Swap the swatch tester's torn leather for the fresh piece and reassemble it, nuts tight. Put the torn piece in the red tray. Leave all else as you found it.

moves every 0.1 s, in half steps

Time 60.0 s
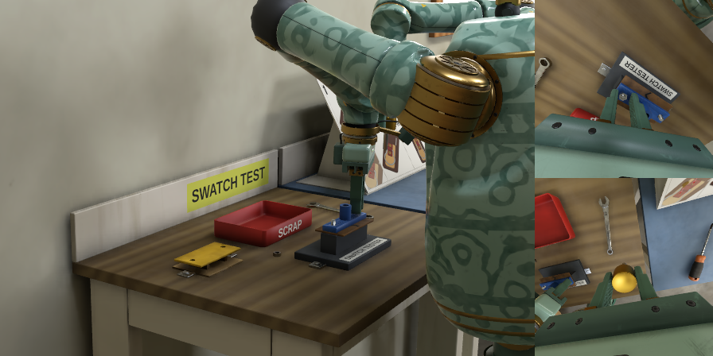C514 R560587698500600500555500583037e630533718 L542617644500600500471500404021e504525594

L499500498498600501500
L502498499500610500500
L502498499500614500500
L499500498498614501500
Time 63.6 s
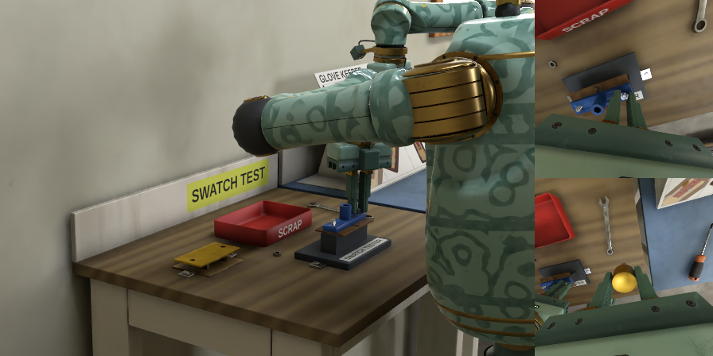C514 R561587698500600500555500583037e630533718 L543617644501600500587500549012e497566588

L496498499501386502500
L494498500501384502500
L494498500501384502500
L493498498501384502500e497464503
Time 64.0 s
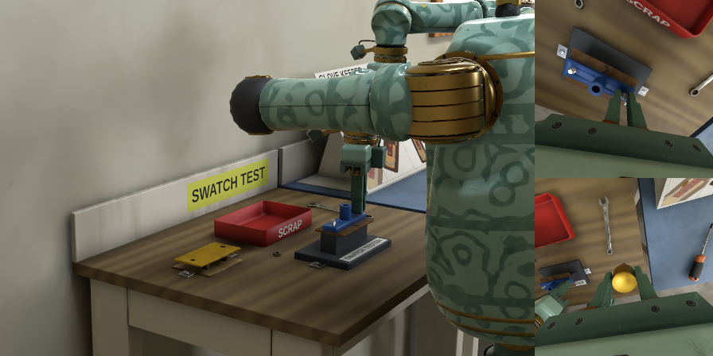C514 R561587698500600500555500583037e630533718 L543617645501600500523500597012e496558589

L493498498501384502500
L493498496499384502500
L493496496499384502500
L492496494499384502500
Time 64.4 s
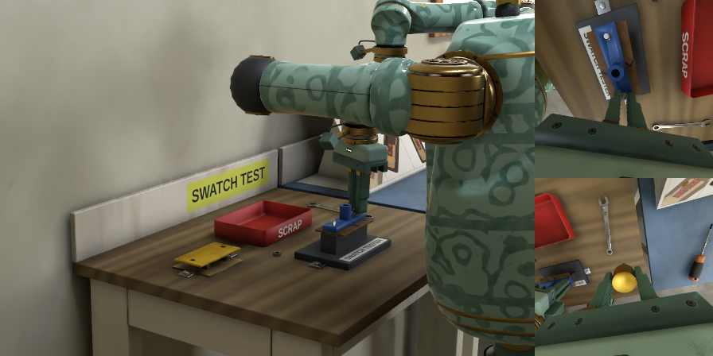C514 R561587698500600499555500583037e630533718 L543617645501600500444500583012e496550590

L494496493499386502500
L493496492499386502500e506464507
L495496491498386501500e505460503
L495496491498386501500e507458504
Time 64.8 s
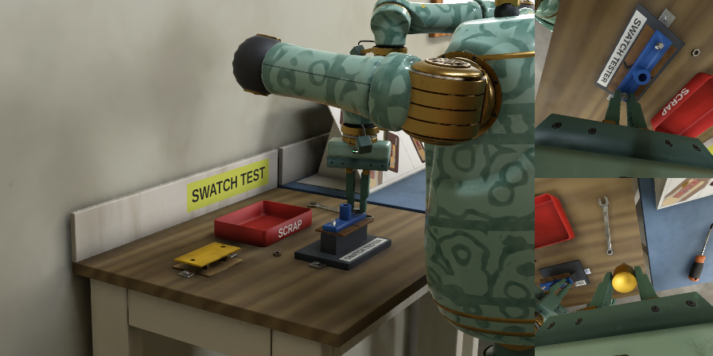C514 R560587698500600499555500583037e630533718 L542617645501600500401500514012e497543591

L497496490498384501500
L499496490498386501500
L499496490498386501500
L502496491498386501500
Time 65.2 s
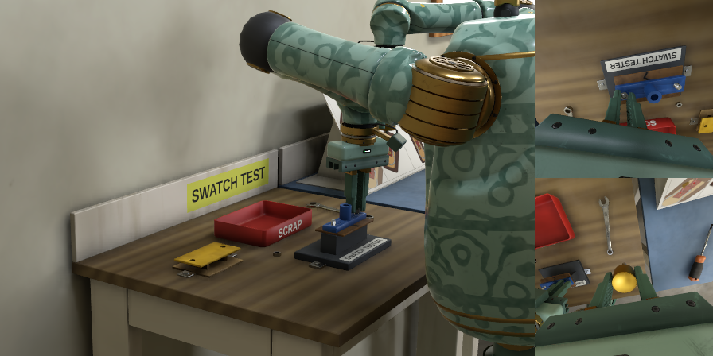C514 R560587698500600499555500583037e630533718 L542617645500600500423500437012e500534592

L502496491500386500500
L504496493500388500500
L504496493499406498500
L505496494499426498500
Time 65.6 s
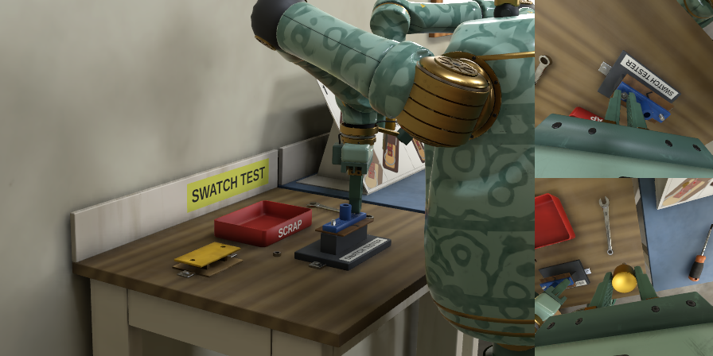C514 R560587698500600500555500584037e630533718 L541617645500600500485500401012e504525594

L505496494500460500500
L505496496500486500500
hold
L505496496
L505496496499502498510
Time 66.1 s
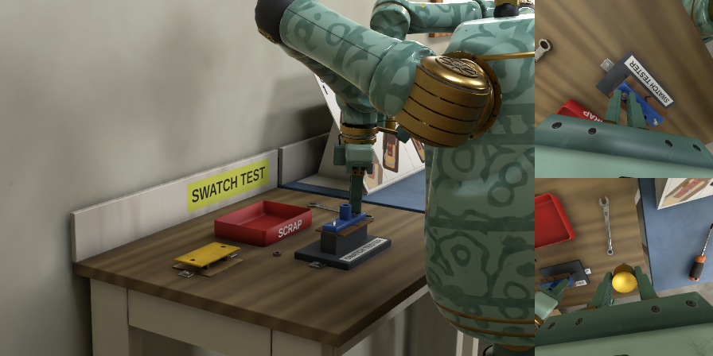C514 R560587698500600500555500583037e630533718 L541617645499600500497500400012e506523594

L505496496499510498509
L505496496500524500500
L501498498500552500500
L500500500498580501500
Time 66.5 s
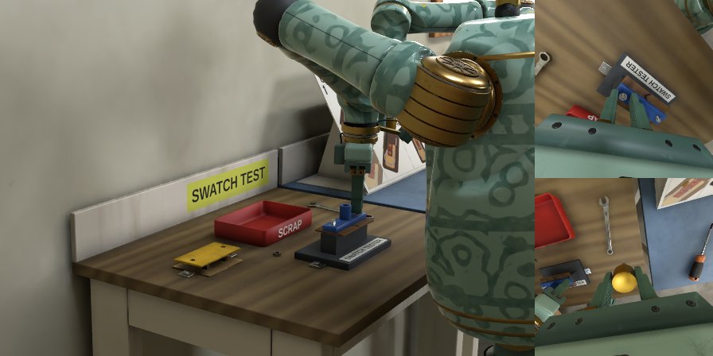C514 R561587698500600500555500583037e630533718 L542616644500600500478500402021e504525594

L499500498498600501500
L499500498500610500500
L501500498500614500500
L500500500500614500500
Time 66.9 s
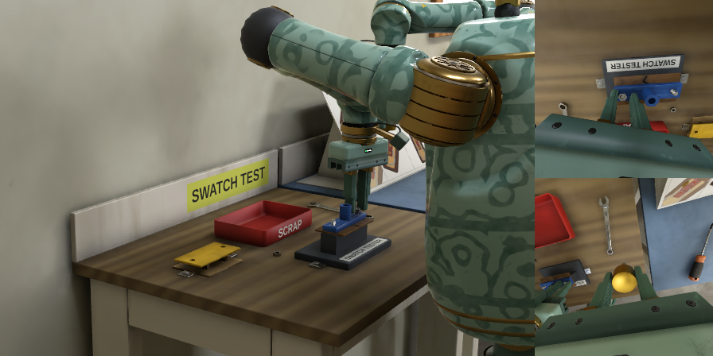C514 R560587698500600500555500583037e630533718 L542616644500600500417500445021e500533592

L500500500498614501500
L500500500498614501500
L501500498500614500500
L501498498500614500500e490544493
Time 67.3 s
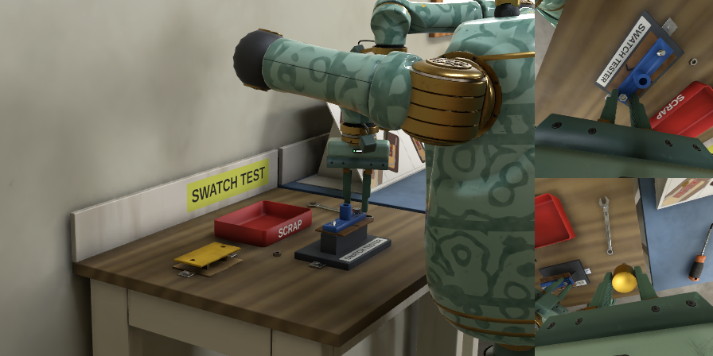C514 R560587698500600500555500583037e630533718 L542616644500600499403501525021e497542591

L501498498501612502500
L500500500501614502500
L500500500500614500500
L502500499498614501500
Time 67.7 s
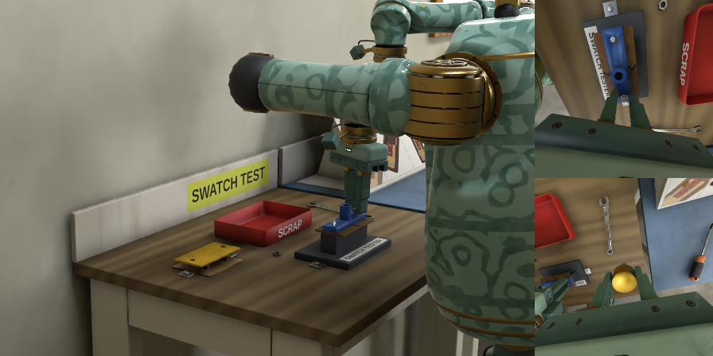C514 R560587698500600500555500583037e630533718 L542616644500600500453500588021e496550589

L501500498498614501500
L501500498500612500500e501542496
L499500498500614500500
L499500498500612500500
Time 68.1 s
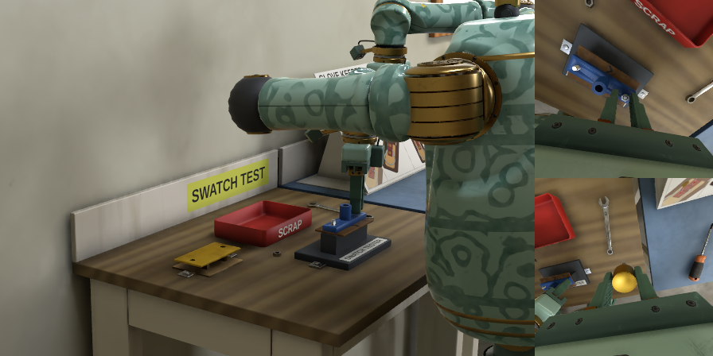C514 R560587698500600500555500583037e630533718 L542616644500600499533500594021e496558588

L500498500500614500500
L502500499500614500500e507540496
L502500499500614500500
L499500498500614500500
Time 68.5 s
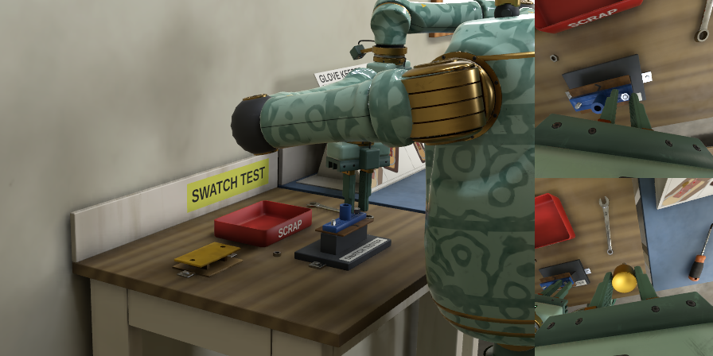C514 R560587698500600500555500583037e630533718 L542616644500600499592500539021e497566588

L499500498500614500500e512538497
L501500498500612500500
L502500499500594500500
L502500499501572502500
